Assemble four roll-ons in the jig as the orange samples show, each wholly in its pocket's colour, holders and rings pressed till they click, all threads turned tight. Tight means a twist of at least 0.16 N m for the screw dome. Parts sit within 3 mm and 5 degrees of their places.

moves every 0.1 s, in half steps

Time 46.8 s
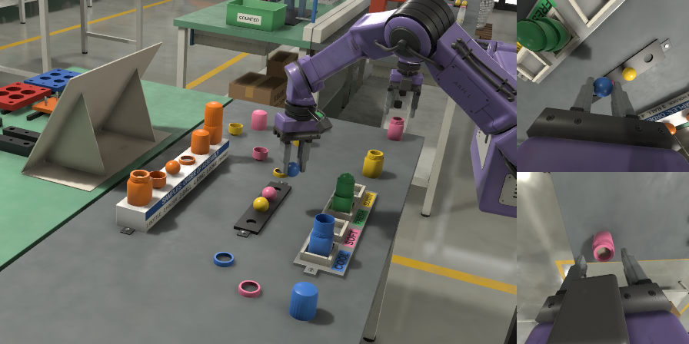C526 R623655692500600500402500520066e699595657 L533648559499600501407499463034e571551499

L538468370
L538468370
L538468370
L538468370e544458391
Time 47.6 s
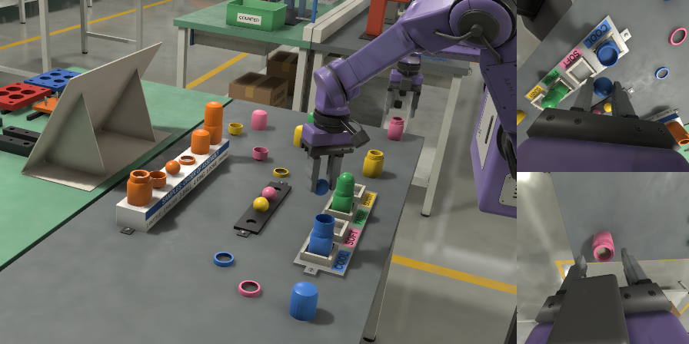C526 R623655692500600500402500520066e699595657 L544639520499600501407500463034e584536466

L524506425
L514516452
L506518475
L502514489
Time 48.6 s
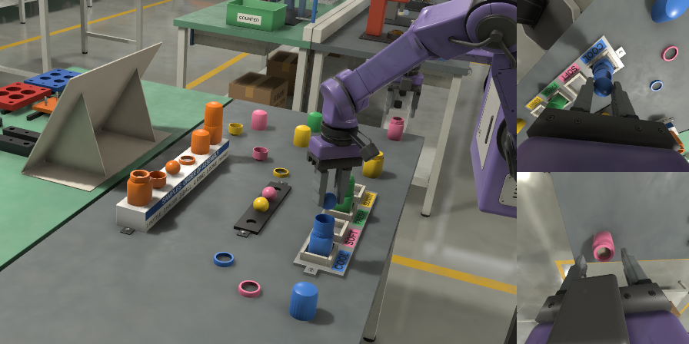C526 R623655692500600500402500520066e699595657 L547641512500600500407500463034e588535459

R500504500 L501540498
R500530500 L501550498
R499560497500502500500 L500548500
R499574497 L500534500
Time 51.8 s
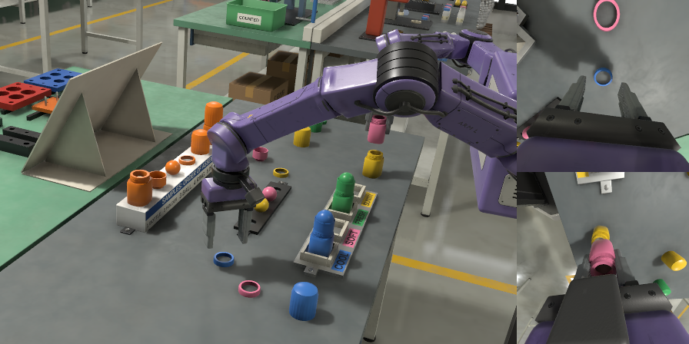C526 R590643618500600500404500526041e659594670 L498663502500600500407500463060e561564466

R446478356499504502500e333494478
R444478354e329488459
R441478355e335486446
R440476357499504502500e341478429 Le499504494
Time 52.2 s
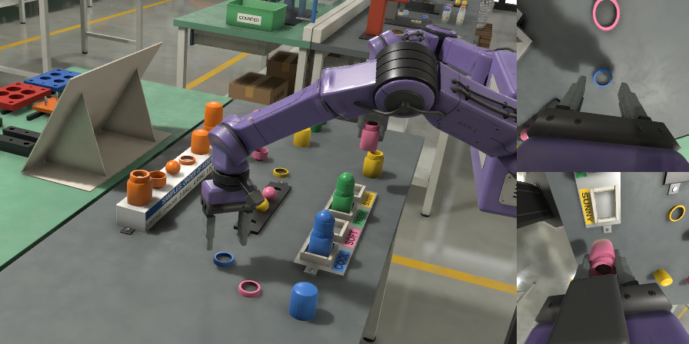C526 R581639596500600501404500528041e632592666 L498664502500600500407500463060e560565467

R440478357e353472415
R443478356e363476402
R441478355497504501500e377472395
R440476357e390474386
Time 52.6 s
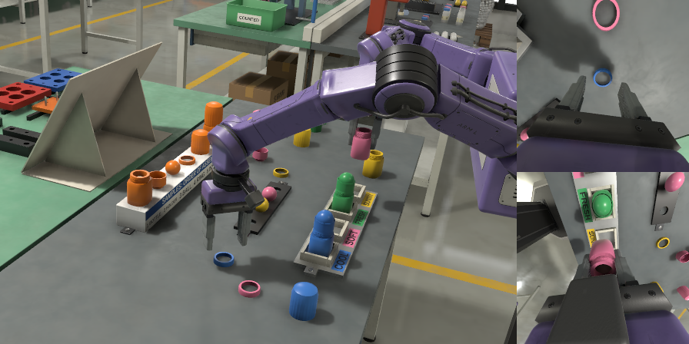C526 R573636576500600501404500529041e609588651 L498664502500600500407500463060e560565466

R440478357497504501500e401476377
R439480358e413480370
R439488358499504502500e425484366
R442512365e437502369
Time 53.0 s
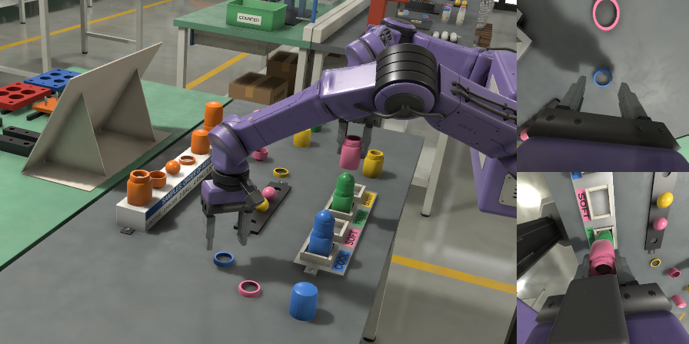C526 R562633551501600500405501531041e594584632 L498664502500600500407500463060e560565466

R447542375499504502500e449524377
R459578402e464550405
R471600434499504502500e478564438
R484604466e487562468
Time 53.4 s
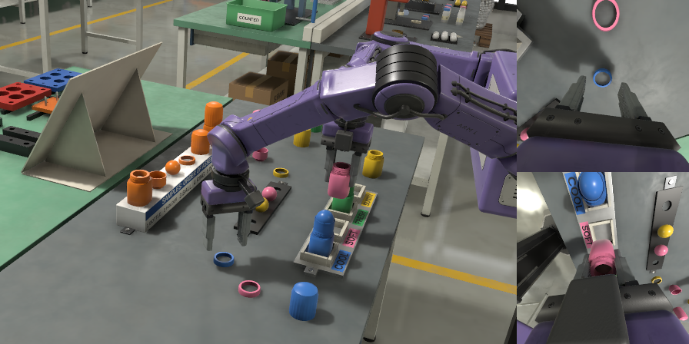C526 R556642537501600501406500533041e587589615 L498664502500600500407500463060e560565466

R493592486e495556485 Le500500500
R496568495499502502500
R498544499
R499522502
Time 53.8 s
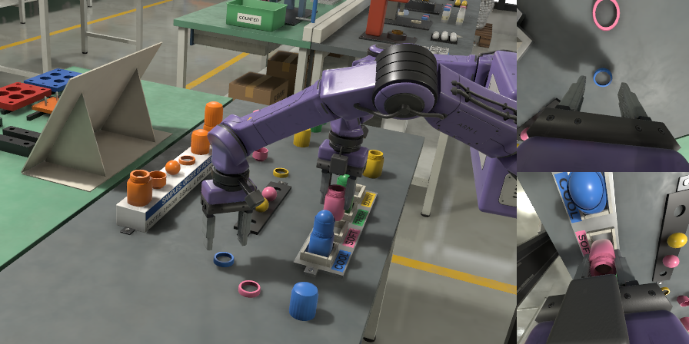C526 R555655535500600500406500534041e586596613 L498664502500600500407500463060e560565466

R499510502
hold
hold
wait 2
R502518501
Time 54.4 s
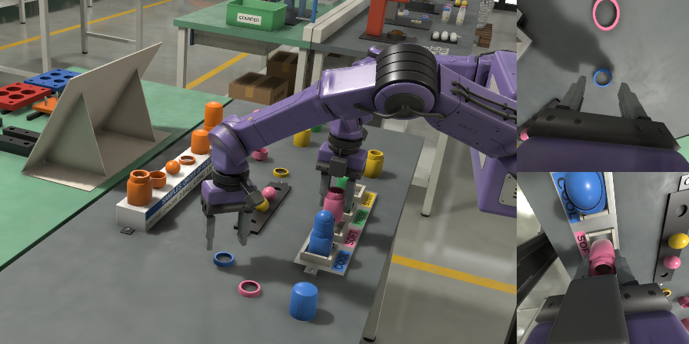C526 R555656535500600500406500534041e586597613 L498664502500600500407500463060e560565466

R502536501 L502504501
R501548503e503532502 L502522501
R500544500 L501544503
R500536500 L499554502
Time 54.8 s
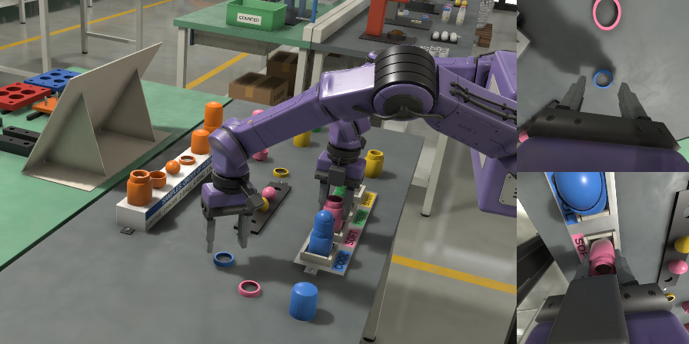C526 R555661535500600500406500534041e587601613 L498665502500600500407500463060e560566467

R500528500 L499552502
L500534500
L500518500500500500500
hold
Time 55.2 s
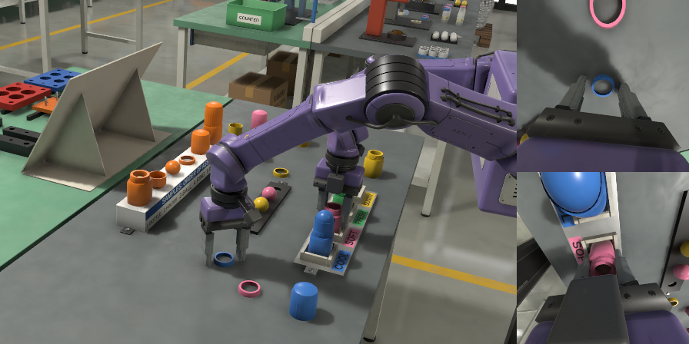C526 R555665535500600500406500534041e587603612 L498673502500600500407500463060e558570468

hold
hold
R500500500500498500520 L500500500500500500473
hold
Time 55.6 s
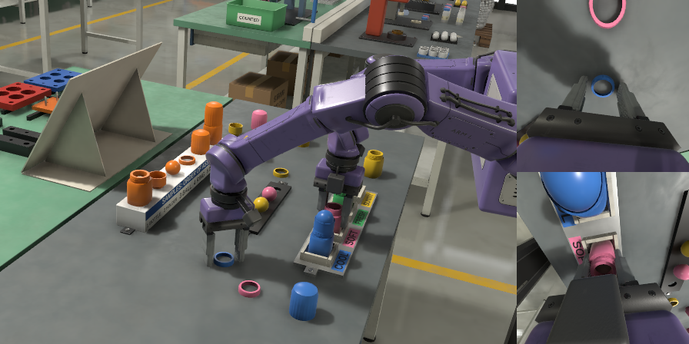C526 R555665535500600500406500534056e587603613 L498673502500600500407500463041e558570468

hold
hold
R500496500 L503494499
R500470500 L504470500500500500492
R500436500e498468506 L509438501
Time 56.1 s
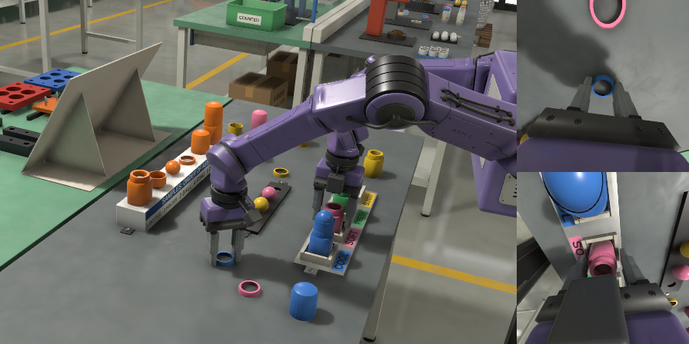C526 R555665535500600500406500533061e587602612 L498673502500600500407500463040e558570468

R500398504e497444508 L526408505
R497376512 L547392509
R487374535e505430525 L574394514
R475388560 L595404518
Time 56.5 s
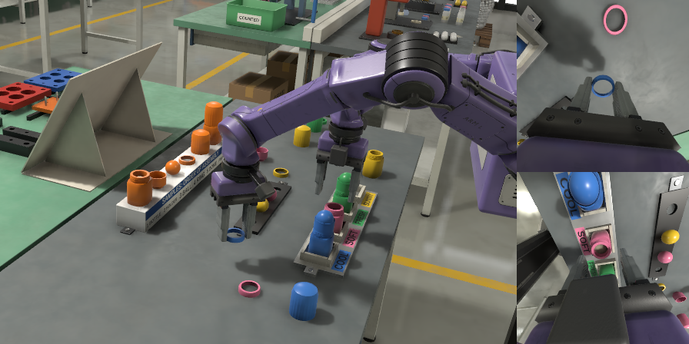C526 R554647537499600500406499533061e587592614 L504657503499600500407499463040e564558464

R465426592 L612422522
R455462614e526490574 L620434525e568426472
R449498627e528514578 L626444526
R446518632e533526578 L627448525
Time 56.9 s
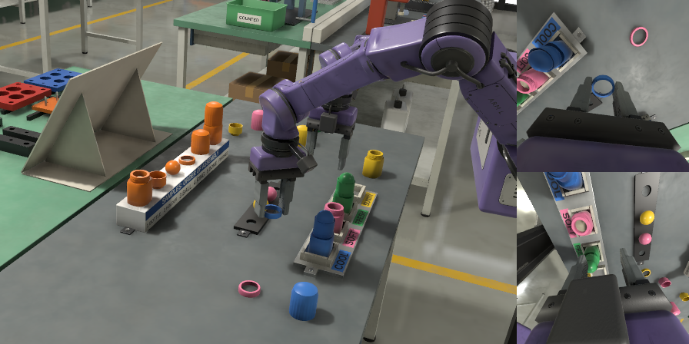C526 R548638553500600500406500533061e590589625 L522646507499600500407499463040e575545460

R446528632e533532571 L625454524
R446532632e533532564 L616460523
R448532633e534534558 L600476519
R446534632e531532548 L580492516
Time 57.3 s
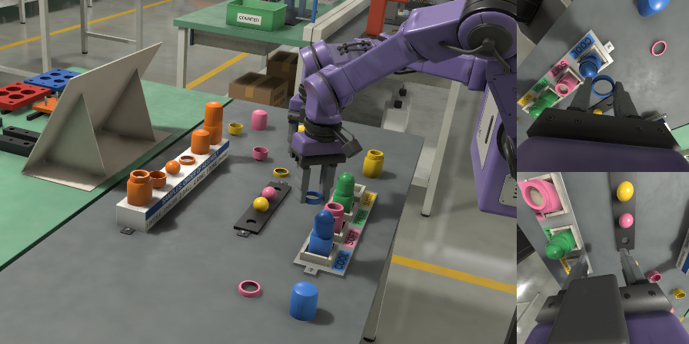C526 R539643573500600500406500533061e595594636 L540639510499600500407499463040e586537458

R445534633e530526543 L551506509
R445534633e527524536 L526512505
R446532632e524522530 L508512503
R446532632e519524522
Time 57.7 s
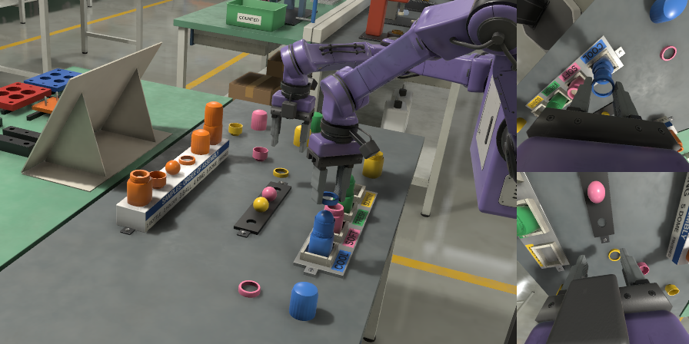C526 R531648595500600500406500533061e600598642 L547640512500600500407500463040e588536458

R446532632e511522512
R449534631e506520506
R450534625e499520497
R454536616e494518491
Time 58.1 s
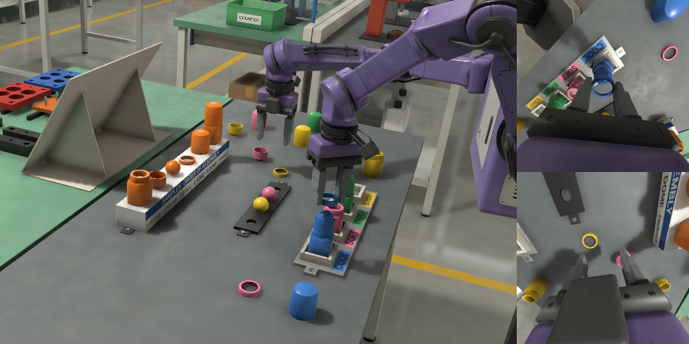C526 R522653615500600500406500533061e601602643 L547641512500600500407500463040e588536458

R461540594e494518487
R472540570e494518487
R483536541
R491528518
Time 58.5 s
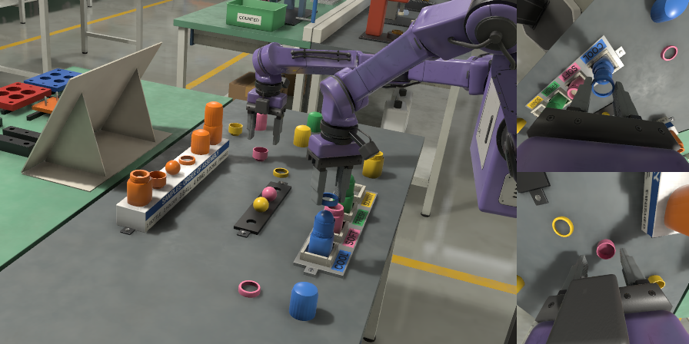C526 R517660628500600500406500533061e600604641 L547641512500600500407500463040e588536458

R496516507
R499508502
hold
hold
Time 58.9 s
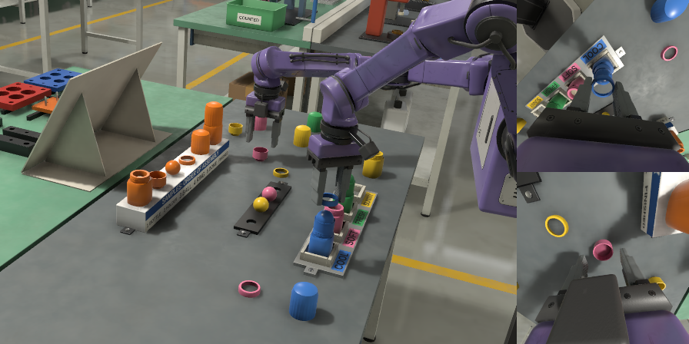C526 R517662629500600500406500533061e600605641 L547641512500600500407500463040e587536458

hold
L500520500
L500538500
L501550498
L500546500
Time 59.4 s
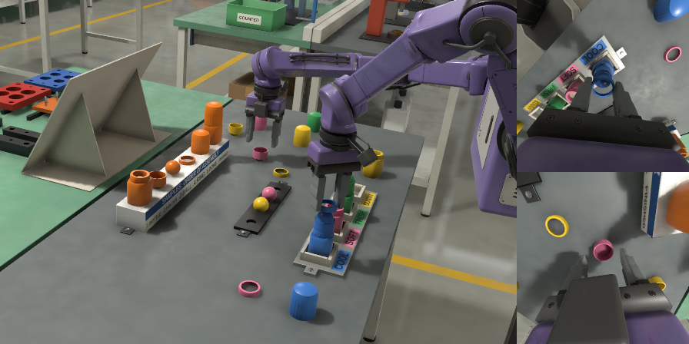C526 R517662629500600500406500533061e600605641 L547645512500600500407500463040e585537460

L501536498
L502522501
L501512498
L500504500500500500510
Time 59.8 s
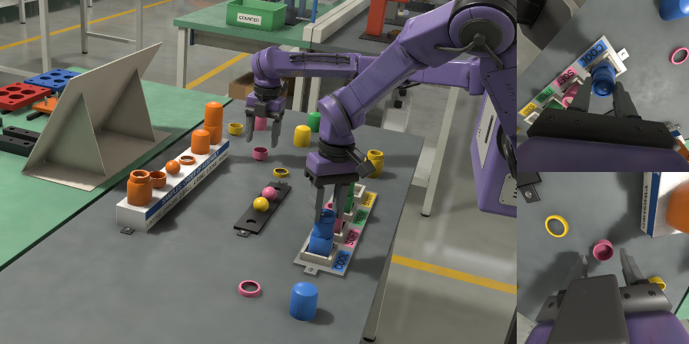C526 R517662629500600500406500533061e600605641 L547650512500600500407500463040e583538462

L500502500500500500509
hold
hold
L500496500
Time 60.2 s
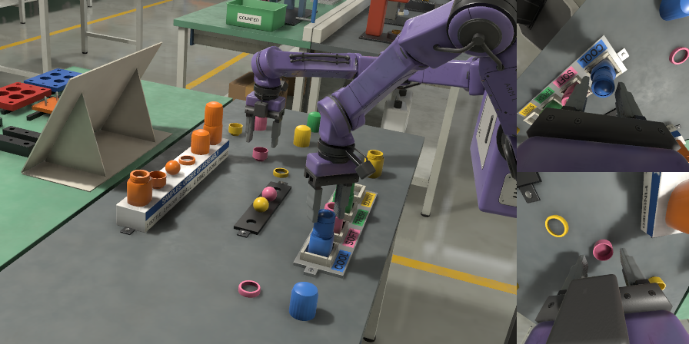C526 R517662629500600500406500533061e600605641 L547650512500600500407500463049e583538462

L501484498
L501470498
L501472498
hold
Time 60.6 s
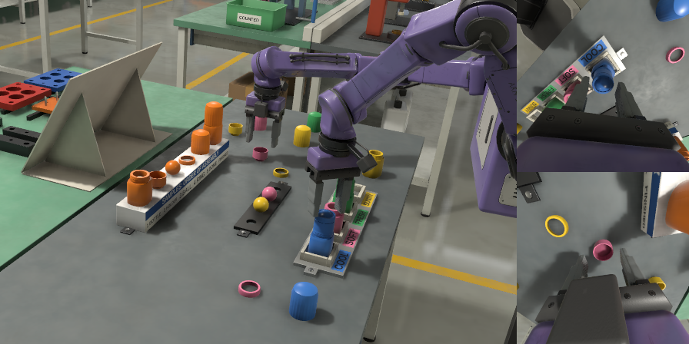C526 R517662629500600500406500533061e600605641 L547646511500600500407500463049e585537461

hold
hold
hold
L500498500500500500484
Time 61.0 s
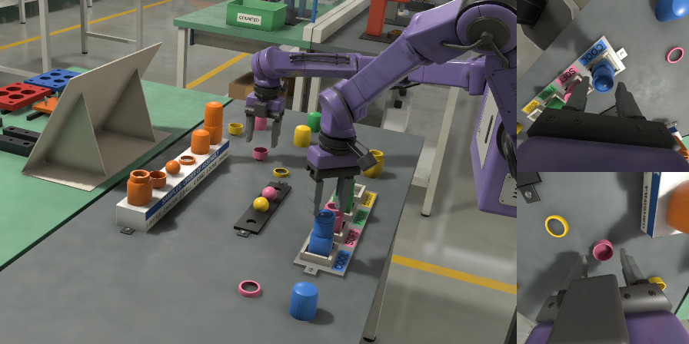C526 R517662629500600500406500533061e600605641 L547646511500600500407500463049e585537460

hold
hold
hold
L500508500
L500518500
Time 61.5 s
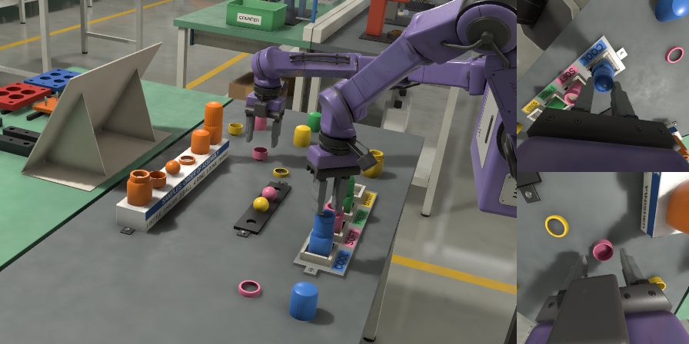C526 R517662629500600500406500533061e600605641 L547646512500600500407500463033e585537460

L500528500
L500530500
L502526501
hold
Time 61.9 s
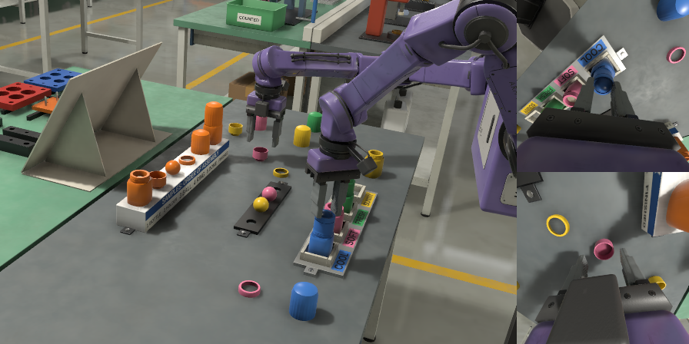C526 R517661629499600500406499533061e600605641 L547648512499600500407499463033e584537462

hold
hold
hold
hold
R494524498 L500510500
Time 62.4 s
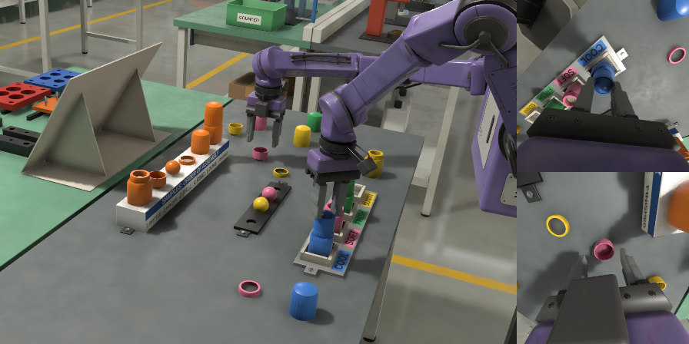C526 R517661629500600500406500533061e600605641 L547648512499600500407499463033e584537462

R492546497 L500498500
R494560498 L500488500
R496554500 L500480500
R500534500 L502478501
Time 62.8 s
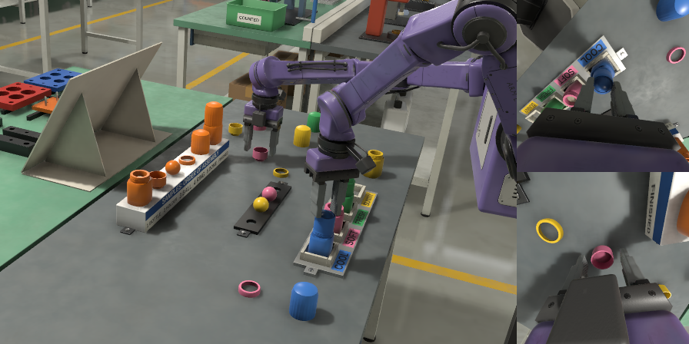C526 R516668629500600500406500533061e599608639 L546648512500600500407500463033e585537461

R503518499
R502506501500502500500
R500502500
hold
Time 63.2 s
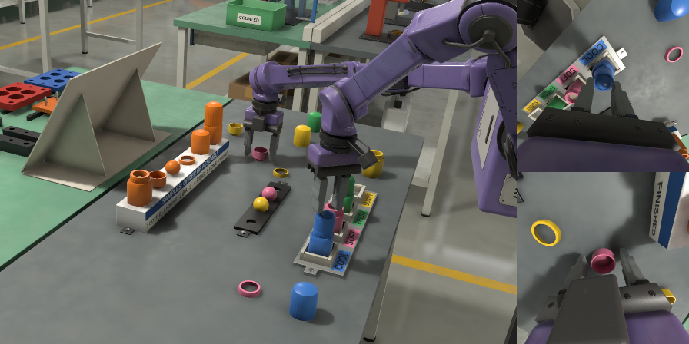C526 R516671629500600500406500534061e599609639 L547645512500600500407500463033e586536461

R500500500500500500466
hold
R500500500
hold
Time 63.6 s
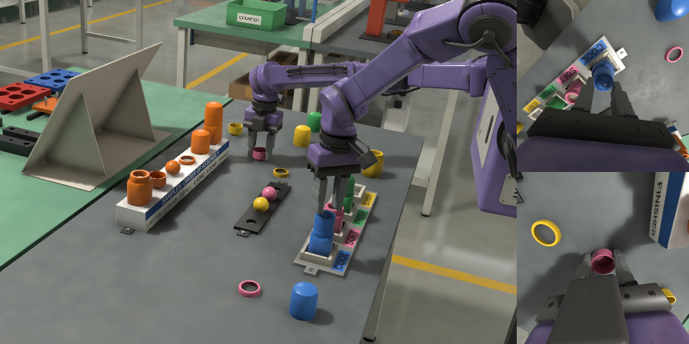C526 R516671629500600500406500534040e599609639 L547645512500600500407500463033e586536461

R499496497 L495500497500500500519
R506472487 L479498481e496512481
R511444472 L454494464
R525430440e510480521 L430492443
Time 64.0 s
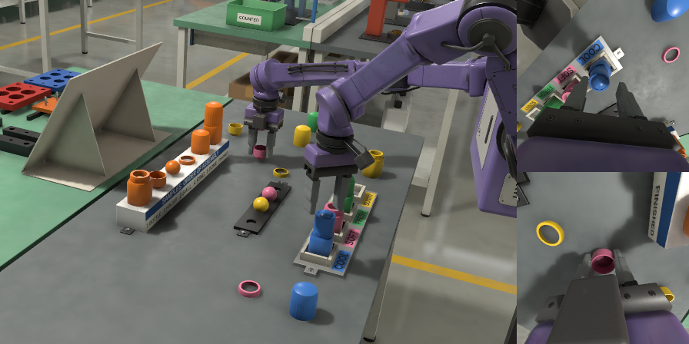C526 R517668628500600500406500534040e600607640 L544645510500600500407500463052e585537458

R537430405e510480518 L412490429
R549444379e506482513 L402494420
R555456367e501482506 L400500419
R558466362e495484497 L407518423
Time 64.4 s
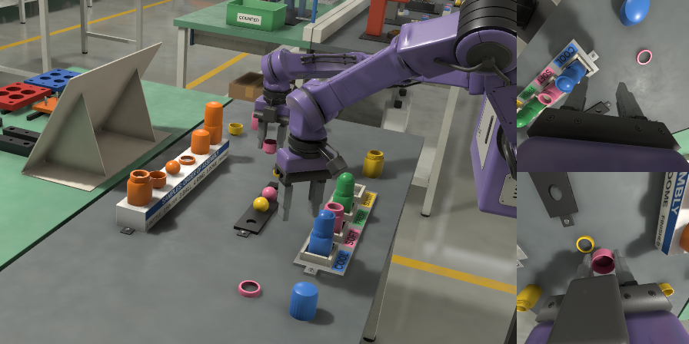C526 R522659614499600500406499534040e601604643 L532644500500600500407500463052e582543452

R559470360e487482487 L419534434
R559472360e481482478 L440550452
R559472360e475478469 L463556469
R559472360e472478463 L483546486
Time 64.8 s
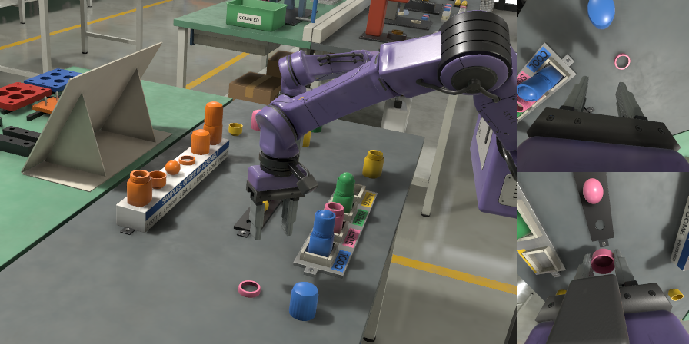C526 R531654592499600500406499534040e599601640 L519649490501600500407501463052e576549450

R559472360e467476452 L493532496
R559472360e467478448 L498516499
R559472360e464472438
R558470362e463470431
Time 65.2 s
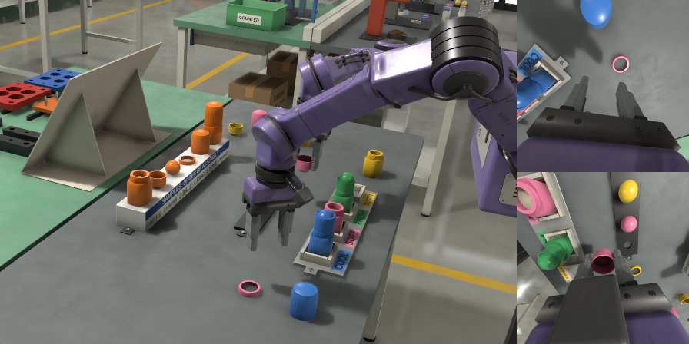C526 R541649567500600500406500534040e594597632 L518654489500600500407500463052e574551450

R558472362e465474425
R557474368 L502500501
R554480375
R546494396
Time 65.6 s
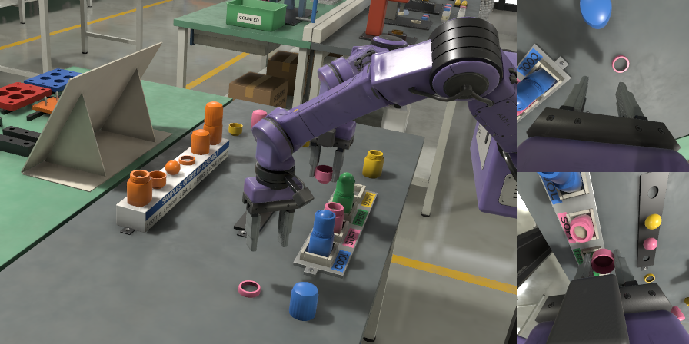C526 R550645546500600501406500534040e588593620 L518654489500600500407500463052e574551450

R535506420e485500445
R521514449
R510516473
R504512491
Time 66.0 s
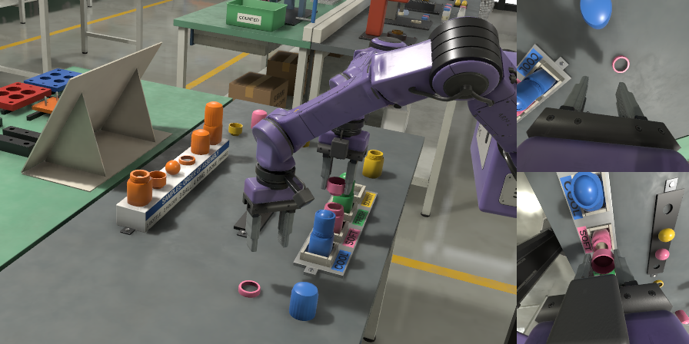C526 R554646535500600500406500534040e586593613 L518654489500600500407500463052e574551450

R501508498
hold
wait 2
R500502500
hold
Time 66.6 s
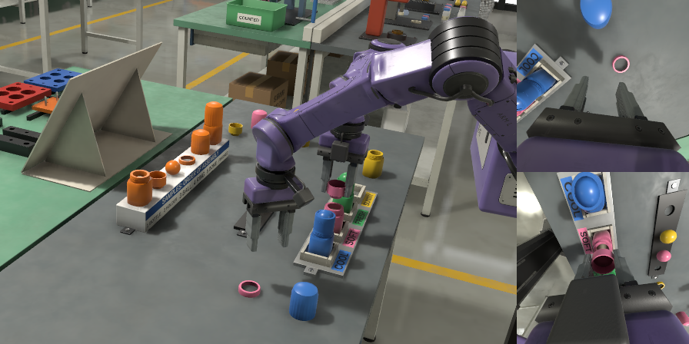C526 R554647535500600500406500534040e586593613 L518654489500600500407500463052e574551450

hold
hold
R502516501
R502530501
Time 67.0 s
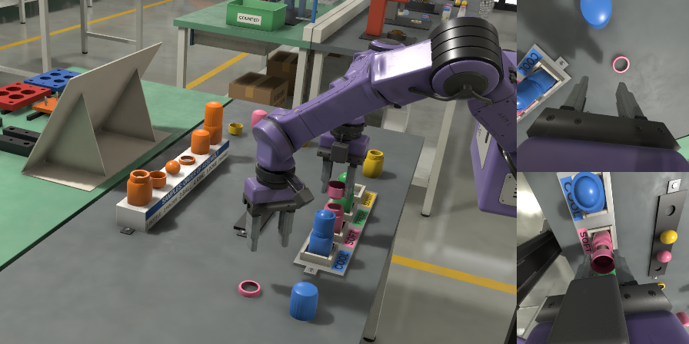C526 R554648535500600500406500534040e586594613 L518654489500600500407500463052e574551450

R502540501
R502538501
R502536501e502526504
R502534501
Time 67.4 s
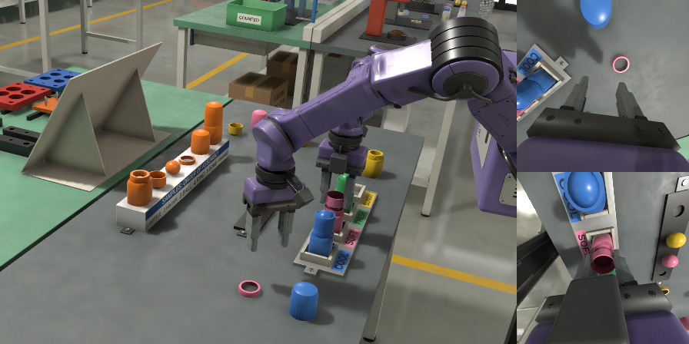C526 R555655535500600500406500534040e586597613 L518654489500600500407500463052e574551450

R500532500
R500526500
R500526500
hold
hold
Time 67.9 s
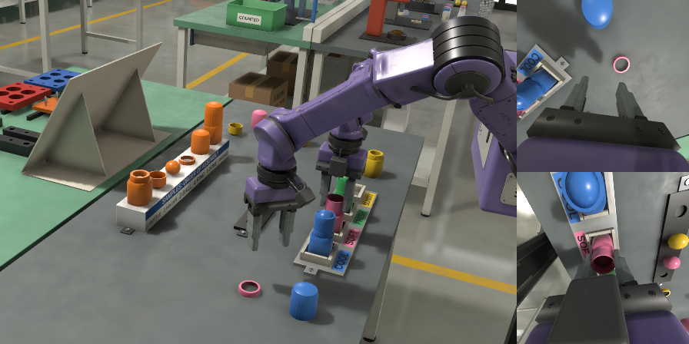C526 R555656535500600500406500534040e586598612 L518654489500600500407500463052e574551450

hold
R500514500
R500504500498500499517
R500502500
hold
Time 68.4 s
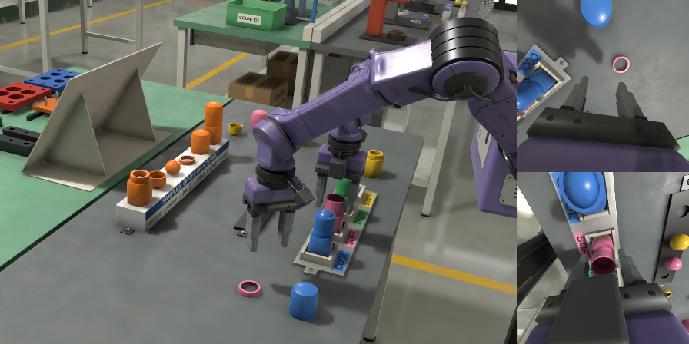C526 R555657535500600500406500534057e586599613 L518655489500600500407500463052e574551450

R502494501500500500500
R503490499 L501498506
R502466501e498482499 L501500532
R501436506e501464506 L502500563
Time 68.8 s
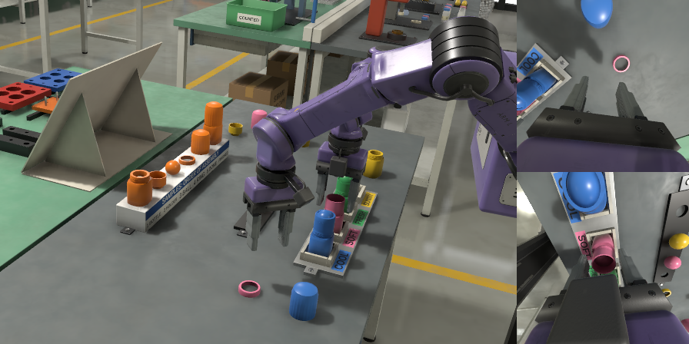C526 R555655535500600500406500534057e586597613 L518654490500600500407500463052e574551451

R511412531500502500500e509448534 L503500599
R526408562500506500509e518446561 L505498625
R543432596500508500500e532456594 L508500639
R552460619500510500500e547474619 L508500643
